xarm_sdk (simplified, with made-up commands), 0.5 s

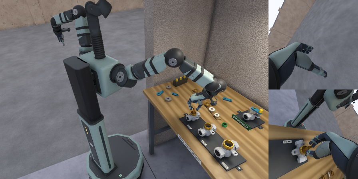R 303 -527 106, 1 -1 -100, -32 95 -1, 19, tips 13 24 104, 20 55 105, 5 55 105, -8 34 56. L 75 629 304, 0 3 -100, -31 -95 -3, 81, tips 13 10 103, 18 -89 104, 3 -89 105, -11 -90 102. Base. Camera -441 -881 810, 52 62 -58, 73 -68 -7
right.set_servo_cartesian([302.6, -527.3, 106.1, -179.5, 0.2, -161.4])
right.set_gripper_position(195)
right.move_thumb(12.7, 23.8, 104.0)
right.move_index(19.6, 55.1, 105.4)
right.move_middle(5.1, 54.9, 105.2)
right.move_ring(-8.4, 33.9, 55.5)
left.set_servo_cartesian([74.6, 628.6, 304.0, -178.5, 0.4, -18.1])
left.set_gripper_position(850)
left.move_thumb(12.6, 10.3, 103.3)
left.move_index(17.7, -89.0, 104.3)
left.move_middle(3.4, -89.5, 105.3)
left.move_ring(-10.6, -90.1, 102.1)
base.move(0.0, 0.0, 0.0)

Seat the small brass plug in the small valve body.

right.set_servo_cartesian([303.3, -528.4, 84.5, -179.5, 0.2, -161.5])
right.set_gripper_position(128)
right.move_thumb(12.7, 26.1, 104.0)
right.move_index(19.6, 52.1, 104.9)
right.move_middle(5.0, 52.5, 104.7)
right.move_ring(-8.4, 33.9, 55.6)
left.set_servo_cartesian([74.4, 628.5, 304.0, -178.5, 0.4, -18.1])
